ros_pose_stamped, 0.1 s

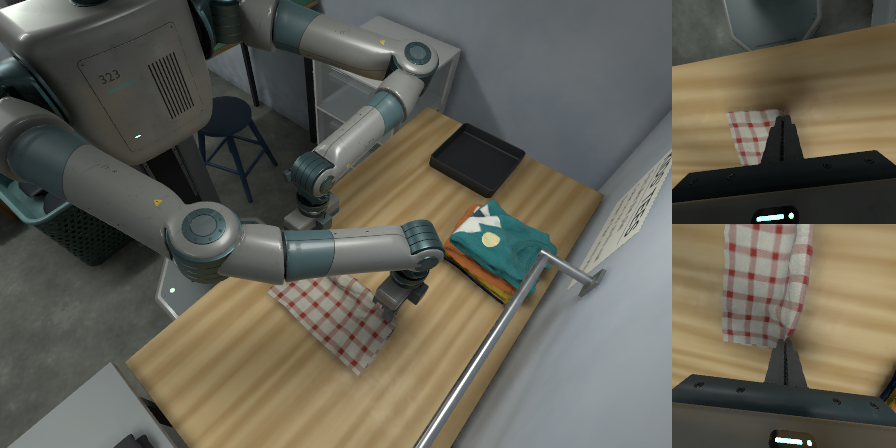R 708 82 829, -1 -11 -99, -1 99 -11, 3. L 467 79 830, 0 -12 -99, -1 99 -12, 3. Base. Camera 823 -219 1608, -39 42 -82, 74 67 0
right_pose: {position: {x: 0.7078, y: 0.0824, z: 0.8291}, orientation: {x: 0.005, y: -0.998, z: 0.057, w: 0.004}}
right_gripper: {position: 0.0026}
left_pose: {position: {x: 0.4672, y: 0.0795, z: 0.8297}, orientation: {x: -0.004, y: 0.998, z: -0.058, w: 0.001}}
left_gripper: {position: 0.0026}
base: {forward: 0.0000, left: 0.0000, turn_left: 0.000}

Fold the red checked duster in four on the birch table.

right_pose: {position: {x: 0.7077, y: 0.1024, z: 0.8147}, orientation: {x: 0.005, y: -0.998, z: 0.061, w: 0.002}}
right_gripper: {position: 0.0013}
left_pose: {position: {x: 0.4676, y: 0.0991, z: 0.8158}, orientation: {x: -0.004, y: 0.998, z: -0.068, w: 0.003}}
left_gripper: {position: 0.0000}
base: {forward: 0.0001, left: 0.0001, turn_left: 0.000}
